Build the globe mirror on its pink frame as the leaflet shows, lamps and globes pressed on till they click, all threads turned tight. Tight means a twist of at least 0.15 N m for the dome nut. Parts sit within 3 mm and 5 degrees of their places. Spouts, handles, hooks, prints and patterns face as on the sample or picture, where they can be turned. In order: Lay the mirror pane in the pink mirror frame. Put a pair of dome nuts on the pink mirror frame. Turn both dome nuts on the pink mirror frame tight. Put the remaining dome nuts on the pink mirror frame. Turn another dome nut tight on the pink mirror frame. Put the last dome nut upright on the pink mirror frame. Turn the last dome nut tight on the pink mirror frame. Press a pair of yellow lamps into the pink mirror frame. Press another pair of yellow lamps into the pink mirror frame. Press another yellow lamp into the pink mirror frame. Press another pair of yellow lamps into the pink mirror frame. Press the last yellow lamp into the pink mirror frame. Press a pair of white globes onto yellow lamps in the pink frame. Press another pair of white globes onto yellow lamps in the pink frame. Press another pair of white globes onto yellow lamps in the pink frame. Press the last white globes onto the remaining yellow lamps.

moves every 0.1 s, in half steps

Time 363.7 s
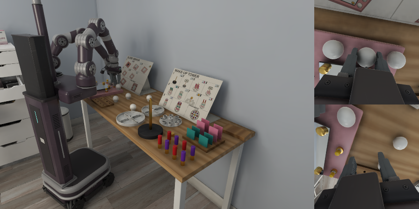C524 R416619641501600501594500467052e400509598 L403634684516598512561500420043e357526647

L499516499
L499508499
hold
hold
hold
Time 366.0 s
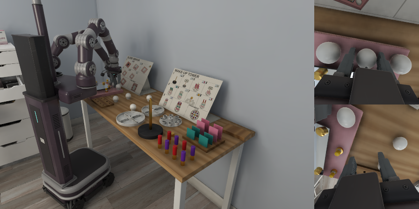C524 R416619642500600500594500467052e400509598 L403639684516598512560500420053e358529648

hold
hold
R503500497500500500510 L499494499
R516500485500496500500 L499474499
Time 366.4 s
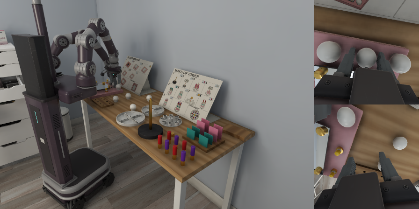C524 R416619641501600501595500467062e401509598 L403638683516598512560500420053e358529648

R531498469500492500500 L501452493500500500509
R549498452500486500500 L506436470500506503500
R564498442500484500500 L512432446499514504500
R573498437500482500500 L517452418498520509500
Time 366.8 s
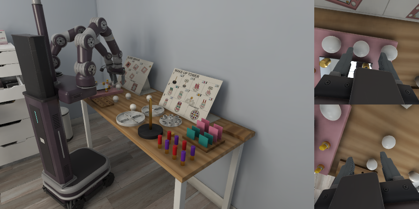C524 R426619632500600501597500476062e405508593 L404626678516598511557500418062e355521642

R575500433499480499500 L522480398496526510500
R576500431499480499500 L524496390496528510500
R576498431499480499500 L524500390496528507500
R576498431499480499500 L523502388495528509500
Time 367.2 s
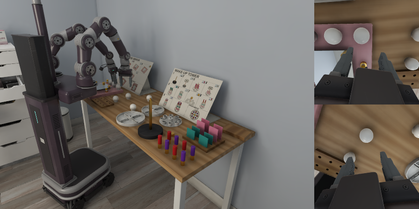C524 R442619618499600501599501490062e413507586 L410624656511599507540502408062e358518631

R576498431500480497500 L521500387495528509500
R577498433500480497500 L522500390495528509500
R577500433499480499500 L522500390495530509500
R576502434497480497500 L523500391495528509500
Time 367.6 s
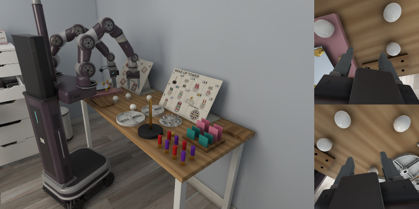C524 R456619606499600501600501503062e421508580 L414624636506600504523502403062e362519621

R573508434497480497500 L523502394496526507500
R558528448499482499500 L517510413496522507500
R542550463500484497500 L511520434496518504500
R520552481500488497500 L507530463497510503500
